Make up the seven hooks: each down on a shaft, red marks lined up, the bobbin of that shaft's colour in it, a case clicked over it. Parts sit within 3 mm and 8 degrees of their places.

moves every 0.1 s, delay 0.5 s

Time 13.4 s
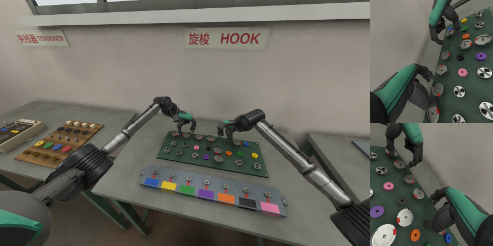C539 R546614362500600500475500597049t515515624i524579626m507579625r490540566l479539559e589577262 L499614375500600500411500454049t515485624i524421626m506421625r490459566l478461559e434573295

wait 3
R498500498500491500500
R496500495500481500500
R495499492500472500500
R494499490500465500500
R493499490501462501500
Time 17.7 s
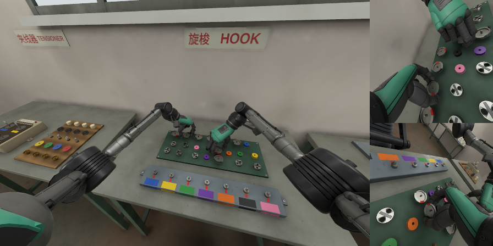C539 R537621349500600500406500465038t515519625i524572626m507572626r490540566l479539559e567561280 L500621375500600500411500455038t515480625i524428626m506427626r490459566l479461559e435575294

R515495456499493500500r500500497l500501498 L502496443500471500500m500506499l500499498
R516496452499493500500 L503497437500468500500r500499497l500499498
R517496452499493501500t500514497i500494499m500494498r500501498l500501498 L502496437500467500500
R517498453499493501500 L502497438499467500500t500487498m500506498r500499498l500499498
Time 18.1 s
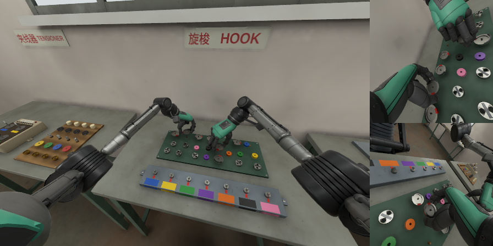C539 R538614348500600500407500464036t515522624i524572625m506573625r491540562l479539556e573562278 L500614373500600500412500452035t515478624i524428625m506428625r490460562l479460556e432575294

R517498454499493500500 L502497439499468500500
R516499455499493500500r499501499l500501499 L503498440499469500500
R514499458499494500500 L502498445499471500500i500506499r499499499
R511499467499495500500 L502498456499477501500
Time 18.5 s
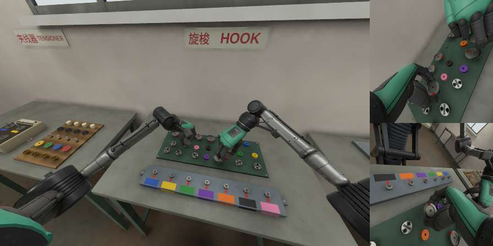C539 R544611331501600500410501457036t515521624i523571625m506571625r491540559l479540553e590570267 L501612351500600501437500422035t515479624i523429625m506428625r490459559l479460553e419583282

R508499478r500501499 L501498470499484501500e515509495
R504500490499498501500 L501500485499492501500
R501500497 L500500496499497501500
R500500500500500500500 L500500500
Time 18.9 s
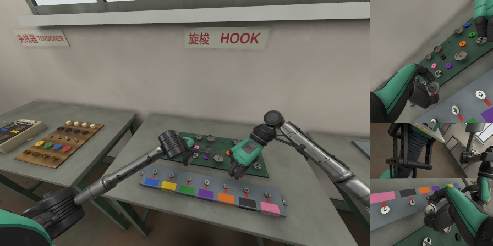C539 R551611312500600500415501448035t515521624i524571625m506572625r490541557l478541552e602574253 L501611325501600501479501402035t515479624i523429625m506429625r490459557l478459551e420592272

hold
R500499500500500500500
hold
hold
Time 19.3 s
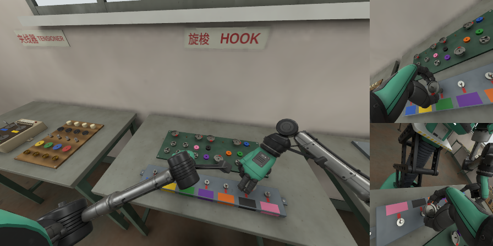C539 R555610302500600500417500444035t515521624i524571625m506572625r490542556l478541551e608574246 L502610312501600501504500400035t515479624i524429625m506428625r490458556l478459551e426596269

hold
Lt502487497r500499500
R500500500 L500500500
R500503500t502513497i498494499r500501499 L500503500500502500500
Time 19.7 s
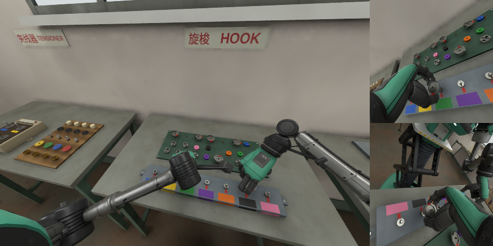C539 R555610302500600500417500444035t515521624i524571625m506572625r490542556l478541551e608574245 L502610312500600500505500400035t515479624i524429625m506428625r490458556l478459551e426596269

R500506500 L500506500500503500500
R500508500 L500508500
R500508500 L500507500
R500505500 L501504500
hold
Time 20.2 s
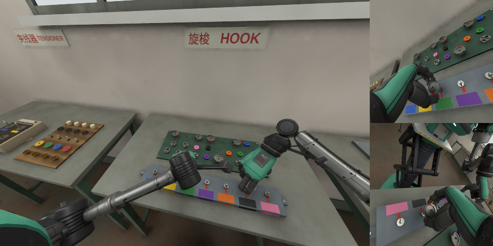C539 R555610302500600500418500443035t515521624i524571625m506572625r490542556l478541551e608574245 L502611312500600500505500400035t515478624i524429625m506428625r490457556l478459551e427596269

hold
hold
R500503500t500507499i500496499m500497499 L500504500t500493499i499503500m500503499
R500506500t499500500i500499500m500499500 L500507500t499500500i500501500m500501500
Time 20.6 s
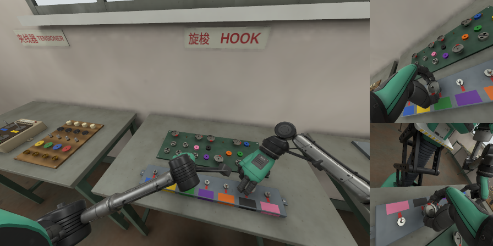C539 R555614302500600500418500443036t516521624i523572625m506572625r490543556l478541551e608575245 L502614312500600500502500400035t516478624i524429625m506428625r490457556l478459551e425596268

R500505500t500499500i500501500m500501500 Lt500501500i500499500m500499500
Rt500499500i500502500m500502500 Lt500501500i500498500m500498500
Rt500499500i500503500m500502500 L500500499t501502500i500497500m500498500
R500498499t500498500i500503500m500503500 L500498499t501502500i500497500m500497500
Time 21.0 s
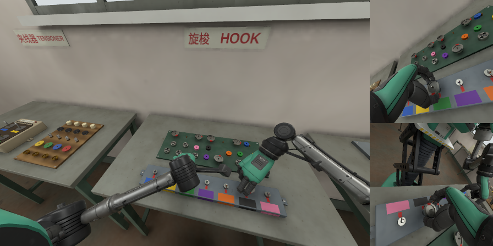C539 R555614302500600500418500443036t516521624i523572625m506572625r490543556l478541551e607575245 L502614312500600500502500400035t516478624i524429625m506428625r490457556l478459551e425596267

R500489499t500496500i500504500m500504500r500499504l500499502 L500489500t500505500i500496500m500495500r500501502l500501501
R500479502500501500500i500504500m500504500l501498505 L500480502500499500500r500503504l501502505
R502481514500507500500r500498507l500499504 L503482513500495500500i499498500r500502506l500501504
R505490527500515500500 L507490527500491500500r500501503l500501503
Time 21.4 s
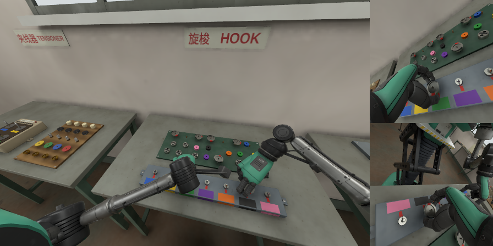C539 R555616302500600500418500443039t515519624i523573625m506574625r490543556l478541551e607576245 L502616312500600500502500400039t515480624i524427625m506427625r490457556l478459551e425597267

R507497543500523500500r500500503l500500502e494495515 L511496543500486500500i500499500r500500502l500500502
R509500554500529500500r500500502e491494520 L513499554500481500500i500499500r500500502
R510503559500531500500r500500502l500500502 L515502558500479500500l501500502
R510505560501532500500l500500502 L515505559501479500500r500500502e539484523
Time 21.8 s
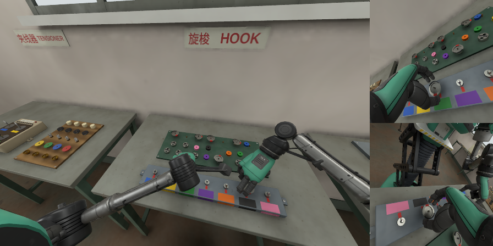C539 R555612302500600500417500444047t515516624i523577625m506578625r490542559l478540554e608575245 L502612312500600500502500400047t516484624i524423625m506422625r490459558l478460553e426596268

R509506559501532499500r500500502 L514506558501480500500r500500502l500500502e539480523
R509507559501532499500 L514506558501480500500r500500502l500500502e542476522
R509507557501531499500 L514507557501480499500r500500502e544471520
R509506553501529499500l501499501 L514507552501482499500e542463521
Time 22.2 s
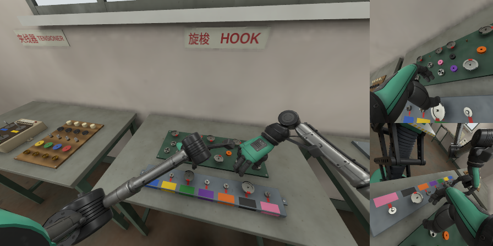C539 R557609319500600499404500471049t515515624i523579625m506579625r490541564l478540557e605573252 L506609328500600499522499402049t515486624i524422625m506421625r490460562l478460556e438595276

R507505541501523499500 L510505541502486500500e532462519
R504504528501516500500 L506502528502490500500e523468514
R502501515502508500500 L502500515e512482508
R501500505501503499500 L501500505501498500500
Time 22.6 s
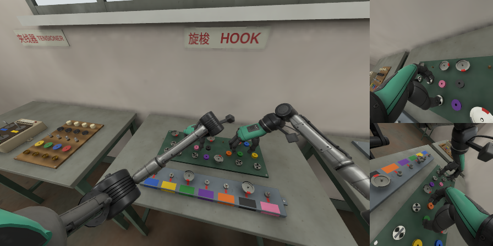C539 R561611344500600499401500517049t515515624i523579625m506579625r490541566l478540559e597570262 L512612353500600499549499413049t515486624i524421625m506421625r490460565l478461559e456586286

R500500500501501499500 L500500500
hold
hold
hold
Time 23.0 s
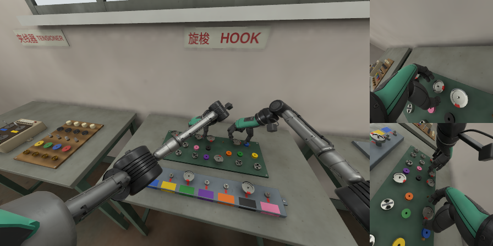C539 R563614361499600499412500548049t515515624i523579625m506579625r490541566l479539560e589566269 L516614370500600499567499426049t515486624i524421625m506421625r490460566l478461560e470572293

hold
R500513500 L499514500e497501501
R501525500 L498525499e495501501
R501521500 L498521500e496500500
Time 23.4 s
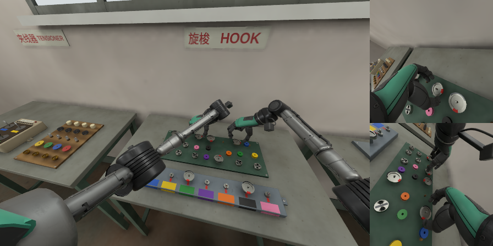C539 R564614363500600500414500551049t515515624i523579625m506579625r490541566l479539560e589566270 L516614372500600500568500427049t515486624i524421625m506421625r490460566l478461560e471570294

hold
hold
hold
hold
R500500500500499500500t500503500i500497500m500497500 L500500500500501500500t500497500i500503500m500503500
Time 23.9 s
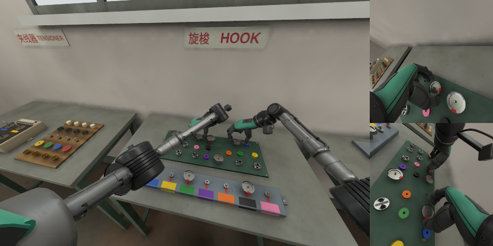C539 R564619363500600500414500551049t515515624i523579625m506579625r490541566l479539560e588567270 L516619372500600500568500427049t515486624i524421625m506421625r490460566l478461560e470570294

R500500500500498500500t500508500i500492500m500492500 L500500500500502500500t500491500i500508500m500509500
Rt500512500i500488500m500488500 Lt500488500i500512500m500512500
Rt500501500i500498500m500498500 Lt500492500i500507500m500507500
Rt500504499i500500499m500500499r500500499l500500499 Lt500497499i500500499m500500499r500500499
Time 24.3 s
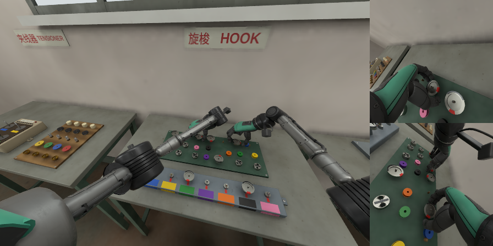C539 R564621363500600500414500551049t515515624i523579625m506579625r490541566l479539560e587568270 L516621372500600500568500427049t515486624i524421625m506421625r490460566l478461560e470570295

R500498500t501510498i499498499m500498498r500500497l500500497 L500497499t500491498i499501499m500502498r500500497l501500498e496498503
R500486500t501513497i499496499m500496498l501500497 L500486500t501487497i499503499m500504498e493493505
R499475499t501511498i499495499m500495499r500500497 L498475499500501499500t501489498i499505499m500505498r500500497l501500497e490494507
R496476491500505500500t500511498i500492499m500493499r500500497l501501497 L492477492500508499500t501488498i499508499m500508498r500500497e474505504
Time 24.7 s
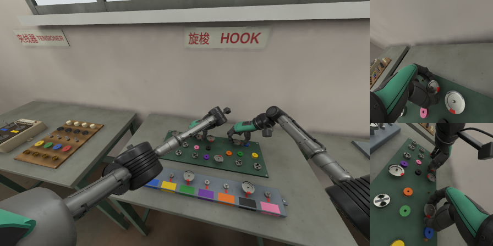C539 R564621363500600500413500549037t515520625i524572626m506572626r490541566l479539560e587567270 L516621372500600500567500426037t515480625i524428626m506428626r490460566l478461560e470570294

R491486481500511500500 L484486483500516500500l501500498e456518501
R486494471500517500500r500500497l500500498 L474494475500524501500r500500497l500500498
R482497465499521500500i499494499r500500497l500500498 L469497468500530500500t501487497i500506499l500500498
R480497462499524500500 L466498465499533500500
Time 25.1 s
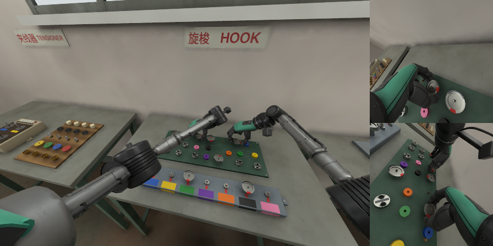C539 R564619362500600500413500549036t516522624i523574625m506573625r490540564l479539557e587567270 L516619372500600500567500425036t515479624i524427625m506427625r490460564l479461558e468569295

R479496461500524500500t501512498r499501497l500501498 L465498463499534500500r500499497l500499498
R479497460500524500500 L464498463500535500500
R479497460499525501500 L464498464500535500500
R479497460499525501500r500501499l500501499 L465498464499535501500r500499499l500499498
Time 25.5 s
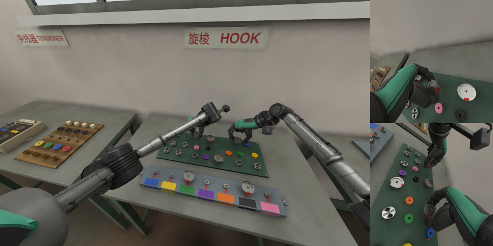C539 R561612356500600500421500561036t515522624i524572625m506572625r491540561l479540554e596571261 L510613366500600500550500413035t515479624i523429625m506428625r490460561l479460555e451575296

R479498461499524500500 L465498464499535501500
R479498461499524500500 L465498464499535500500
R480498461500525500500r500501499 L465498464499534499500r499499499
R481498463500524500500 L466498466500533499500
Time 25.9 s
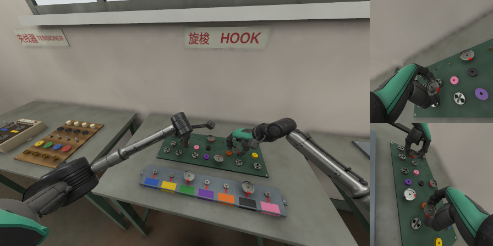C539 R553612340501600500447500585036t515522624i524572625m506572625r490541557l479540552e606577246 L496612351500600501503501400035t515479624i524429625m506428625r490459558l478460553e421579287

R482499465499522500500 L468498468500532500500
R485499472499518500500 L475498475500525500500
R490499481499513499500 L482499483499517500500
R495500491499507499500 L490500492499509500500
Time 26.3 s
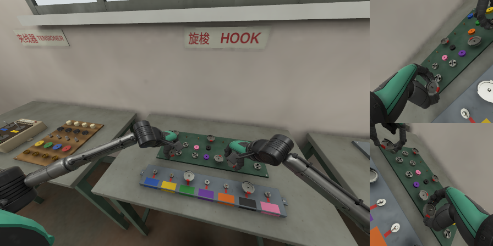C539 R545611323500600500480500598036t515522624i524572625m506572625r490542557l478541551e607581237 L481611335499600500454500411035t515479624i524429625m506428625r490458557l478459551e395568273

R498500497
R500500500499500500500
hold
L500499500
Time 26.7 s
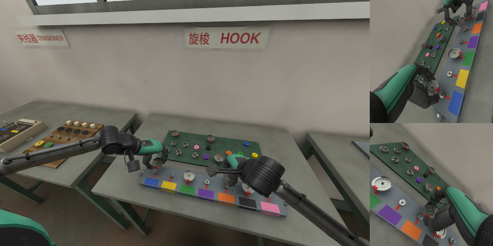C539 R538610309499600501512499599036t515522624i524572625m506572625r490542556l478541551e602588234 L469611321500600501421500439035t515479624i524429625m506428625r489458556l478459551e380548261

hold
L500499500
hold
hold
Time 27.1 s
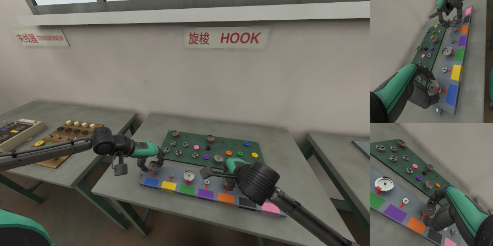C539 R537610306500600500518500598036t515522624i524572625m506572625r490542556l478541551e599589235 L466611319500600500416500445035t515479624i524429625m506428625r489458556l478459551e379544259

R501502499500497500500 L501502499500502500500
R501505499500495500500 L502505498
R501508499500496500500 L501508499
R500508499 L501508499
R500505500
L500501500
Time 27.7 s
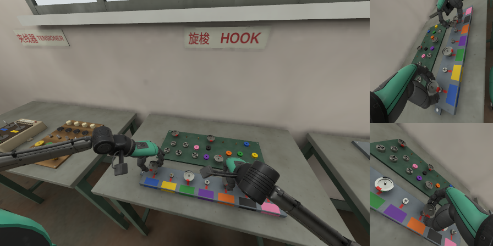C539 R537610306500600500517500599036t515522624i524572625m506572625r490542556l478541551e599589235 L466611319500600500416500445035t515479624i524429625m506428625r489458556l478459551e379544259

hold
hold
R500503499t501509498i499495499m500496498e503498500 L500503500t501490499i499505499m500505499
R500506499t500503500i500498500m500499500 L500507500t500497500i500502500m500502500
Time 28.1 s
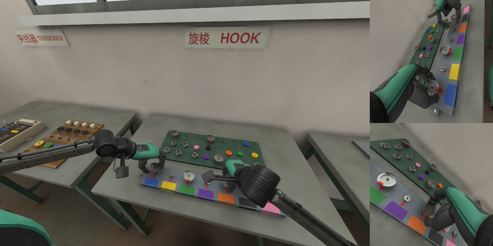C539 R537613306500600500513500599036t515522624i524572625m506572625r490542556l478541551e601589233 L467614319500600500415500447035t515479624i524429625m506428625r489458556l478459551e379546259

R500505500t500499500i500501500m500501500 Lt500501500i500499500m500499500
Rt500499500i500501500m500501500 Li500498500
Rt500498500i500502500m500502500 Lt500501500i500498500m500498500
R500498499t500498500i500503500m500502500 L500498499t500502500i500497500m500498500
R500489500t500495500i500505500m500505500r500499501l500499501 L500489500t500505500i500494500m500494500r500501501l500501501
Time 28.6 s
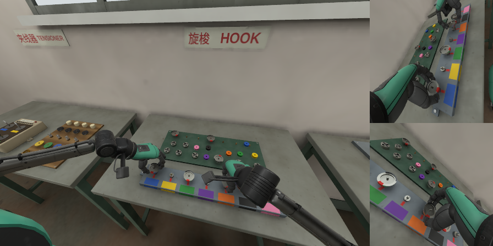C539 R537614306500600500513500599036t516522624i524572625m506572625r490542556l478541551e601588233 L467614319500600500415500447035t515479624i524429625m506428625r489458556l478459551e379547259

R500480502500499500500t500496500r500497503l501498503 L500479502t500504500m500495500r501503503l501502503
R499482514500494500500i500502500r500498506l500498505 L504481513500498500500r500501506l501502505
R498490529500488500500 L508490526500495499500i499499500r500501505
R497497546500482500500r500500503 L513497542500491499500
